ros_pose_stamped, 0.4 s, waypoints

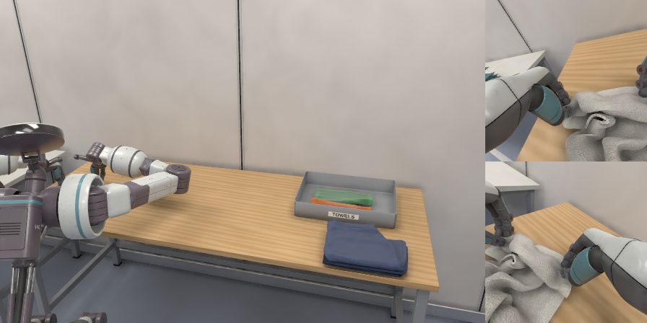R 783 -3 825, -2 21 -98, 100 -1 -2, 0, tips 23 51 151, 30 70 154, 6 71 153. L 792 182 822, 11 -19 -97, -97 -25 -6, 1, tips 23 -50 150, 30 -72 153, 6 -71 152. Base. Camera -1250 -731 1799, 92 -2 -40, -3 -100 -2
right_pose: {position: {x: 0.7831, y: -0.0034, z: 0.8246}, orientation: {x: -0.706, y: -0.700, z: -0.068, w: 0.079}}
right_gripper: {position: 0.0000}
right_thumb: {thumb_x: 0.0228, thumb_y: 0.0507, thumb_z: 0.1506}
right_index: {index_x: 0.0296, index_y: 0.0702, index_z: 0.1536}
right_middle: {middle_x: 0.0060, middle_y: 0.0712, middle_z: 0.1526}
left_pose: {position: {x: 0.7917, y: 0.1816, z: 0.8217}, orientation: {x: 0.784, y: -0.610, z: 0.103, w: 0.043}}
left_gripper: {position: 0.0014}
left_thumb: {thumb_x: 0.0233, thumb_y: -0.0497, thumb_z: 0.1502}
left_index: {index_x: 0.0300, index_y: -0.0716, index_z: 0.1528}
left_middle: {middle_x: 0.0065, middle_y: -0.0714, middle_z: 0.1518}
base: {forward: 0.0000, left: 0.0000, turn_left: 0.000}

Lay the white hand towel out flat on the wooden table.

right_pose: {position: {x: 0.7825, y: -0.0036, z: 0.8361}, orientation: {x: -0.706, y: -0.700, z: -0.066, w: 0.080}}
right_thumb: {thumb_x: 0.0231, thumb_y: 0.0587, thumb_z: 0.1476}
right_index: {index_x: 0.0292, index_y: 0.0623, index_z: 0.1507}
right_middle: {middle_x: 0.0061, middle_y: 0.0689, middle_z: 0.1517}
left_pose: {position: {x: 0.7914, y: 0.1815, z: 0.8341}, orientation: {x: 0.785, y: -0.610, z: 0.103, w: 0.044}}
left_gripper: {position: 0.0000}
left_thumb: {thumb_x: 0.0228, thumb_y: -0.0549, thumb_z: 0.1485}
left_index: {index_x: 0.0298, index_y: -0.0658, index_z: 0.1507}
left_middle: {middle_x: 0.0065, middle_y: -0.0706, middle_z: 0.1519}
base: {forward: 0.0001, left: 0.0001, turn_left: 0.000}
